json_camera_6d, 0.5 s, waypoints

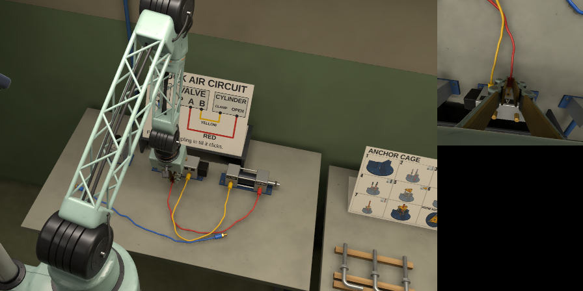R -183 128 1834, 0 45 89, -98 -19 9, 15. Base. Camera 1563, 5 -64 -77
{"arm": {"position": [-0.183, 0.128, 1.834], "rotation": [-0.215, 0.873, -0.437, -0.977, -0.193, 0.094], "gripper": 0.015}, "base": [0.000, 0.000, 0.000]}

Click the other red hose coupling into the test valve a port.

{"arm": {"position": [-0.178, 0.111, 1.849], "rotation": [-0.215, 0.874, -0.435, -0.977, -0.194, 0.094], "gripper": 0.000}, "base": [0.000, 0.000, 0.000]}
